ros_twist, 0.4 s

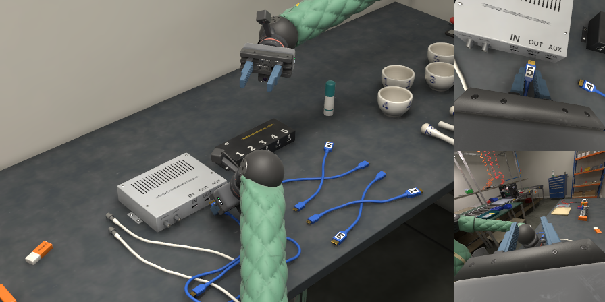R 708 -159 1111, 2 100 -4, 100 -2 2, 46. L 772 -95 827, 51 -35 -79, -57 -82 0, 19. Camera 426 1157 1875, 21 -80 -57, -97 -25 -1

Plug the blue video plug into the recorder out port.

right_twist: {linear: {x: 0.000, y: 0.001, z: 0.000}, angular: {x: 0.00, y: 0.00, z: 0.00}}
right_gripper: {position: 0.046}
left_twist: {linear: {x: 0.028, y: -0.016, z: 0.001}, angular: {x: -0.02, y: -0.01, z: 0.02}}
left_gripper: {position: 0.000}
